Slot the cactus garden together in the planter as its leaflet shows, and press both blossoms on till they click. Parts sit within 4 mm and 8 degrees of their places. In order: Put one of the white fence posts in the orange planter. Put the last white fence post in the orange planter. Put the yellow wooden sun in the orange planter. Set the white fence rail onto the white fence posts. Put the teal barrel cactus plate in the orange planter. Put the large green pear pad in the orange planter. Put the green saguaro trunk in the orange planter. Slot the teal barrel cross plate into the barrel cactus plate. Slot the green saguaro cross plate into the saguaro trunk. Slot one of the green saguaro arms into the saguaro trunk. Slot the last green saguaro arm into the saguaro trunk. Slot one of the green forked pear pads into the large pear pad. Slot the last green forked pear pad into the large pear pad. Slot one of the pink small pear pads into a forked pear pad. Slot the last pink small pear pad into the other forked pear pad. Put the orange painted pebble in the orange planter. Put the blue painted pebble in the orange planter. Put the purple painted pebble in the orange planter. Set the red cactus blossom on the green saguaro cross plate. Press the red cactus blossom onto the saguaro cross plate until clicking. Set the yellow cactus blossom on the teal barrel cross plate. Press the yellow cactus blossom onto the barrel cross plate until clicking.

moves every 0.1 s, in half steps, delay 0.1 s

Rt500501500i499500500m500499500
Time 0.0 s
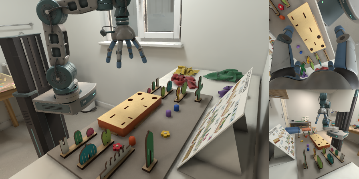C523 R485545449500600500528500596160t500407658i593500658m500593658r407500658e415489437

Rt500502499i500500499m500502498
Rt500503499i486500505
Rt500504500i486500505m500501499
Rt500508501i486500504m500498500
Rt500509501i485500504m500496501
Rt500509501i485500503
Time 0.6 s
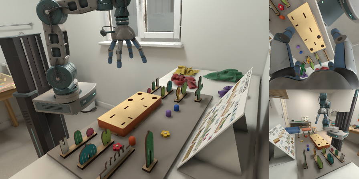C523 R485545449500600500528500596160t500412657i581500662m500594656r407500658e415489437

Rt500509500i485500503m500496501
Rt500509500i485500502
Ri485500501m500496500
Rt500503499i485500500
Ri485500500m500497500
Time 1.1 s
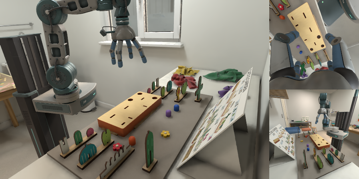C523 R485545449500600500528500596143t500426658i560500666m500588657r407500658e415489437

Ri485500499m500495501
Ri485500499m500495501
Ri486500498m500495500 B500500503
Ri486500497m500496500 B500500510
Ri486500497m500496500 B500500521
